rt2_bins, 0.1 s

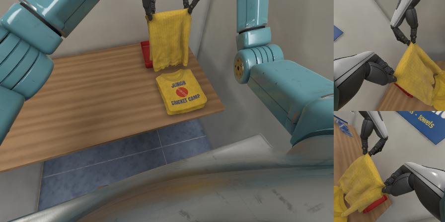R 638 -271 317, 16 11 -98, 83 52 19, 0, tips 17 36 126, 22 52 126, 8 50 125. L 637 -129 317, 15 -11 -98, -83 52 -19, 0, tips 17 -36 126, 22 -52 126, 7 -51 126. Base. Head -18 61. Camera 123 -20 565, 45 -15 -88, -31 -95 0

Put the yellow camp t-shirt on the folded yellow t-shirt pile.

0 129 126 127 129 127 128 255 128 128 128 128 128 128 128 128 128 130 126 126 128 128 128 255 128 128 128 128 128 128 128 128 128 128 128 128 128 128
